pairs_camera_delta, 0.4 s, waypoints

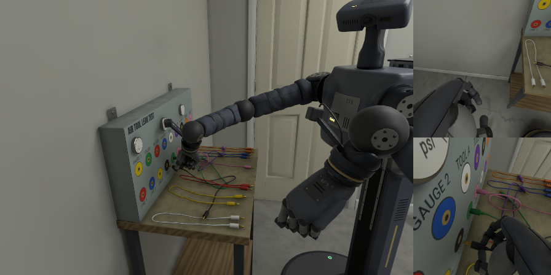R -112 130 965, -47 85 26, 35 -9 93, 1, tips 17 35 106, 19 57 107, 7 45 62, -10 43 56, -22 42 51. L 186 160 490, 20 68 70, 88 -44 17, 11, tips 17 -28 106, 18 -65 108, 7 -43 75, -10 -40 66, -22 -39 60. Base. Camera 1369, -5 -94 -35

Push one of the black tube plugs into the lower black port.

R: position x=-8 y=-1 z=+3 rotation rx=+0.0 ry=+0.0 rz=+0.1 grip=-1 thumb thumb_x=+4 thumb_y=+24 thumb_z=-17 index index_x=+4 index_y=-22 index_z=-16 middle middle_x=+0 middle_y=+0 middle_z=+0 ring ring_x=+0 ring_y=-1 ring_z=+0 little little_x=+1 little_y=+0 little_z=+0 | L: position x=+0 y=+0 z=+0 grip=+1 thumb thumb_x=+0 thumb_y=+1 thumb_z=+0 index index_x=+0 index_y=-1 index_z=+0 ring ring_x=+0 ring_y=+0 ring_z=+1 little little_x=+0 little_y=+0 little_z=+0 | base forward=+0 left=+0 turn_left=+0.0
